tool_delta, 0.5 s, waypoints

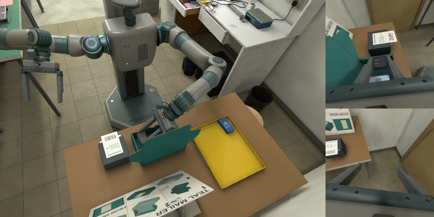R -484 698 510, -2 73 -68, -100 -1 2, 128. L -40 788 384, -65 71 -28, -40 0 92, 49. Base. Camera 897, 5 82 57, 100 -7 0

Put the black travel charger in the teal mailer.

R500499500500500500500 L472500527500500500488 B500500500
